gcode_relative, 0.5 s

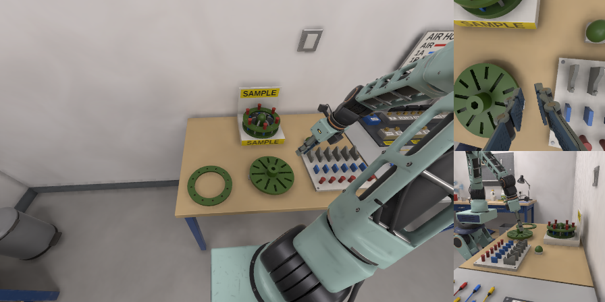R 448 -217 911, 18 21 -96, 36 -93 -13, 22. Base. Camera -3 130 1463, 65 -4 -76, -6 -100 0

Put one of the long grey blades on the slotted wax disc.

G91 G1 X29.5 Y-65.0 Z-11.8 A-10.0 B9.1 C-18.6 S22.4
